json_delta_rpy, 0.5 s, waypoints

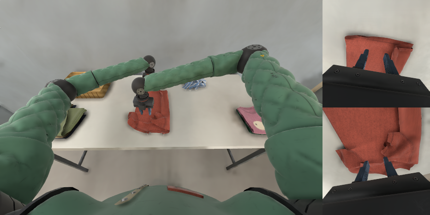R 574 99 879, 0 -2 -100, -11 -99 2, 42. L 848 81 869, 0 -1 -100, -3 -100 1, 44. Base. Head 0 48. Camera 145 1 1416, 66 0 -75, 0 -100 0

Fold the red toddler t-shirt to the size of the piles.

{"right": {"position": {"x": 26.6, "y": -40.6, "z": 45.0}, "rotation": {"roll": 1.1, "pitch": -0.2, "yaw": 5.7}, "grip": 0.41}, "left": {"position": {"x": -17.6, "y": 94.7, "z": 50.8}, "rotation": {"roll": 0.9, "pitch": 0.3, "yaw": 1.8}, "grip": 0.43}, "head": {"pan": 0.0, "tilt": -0.1}}
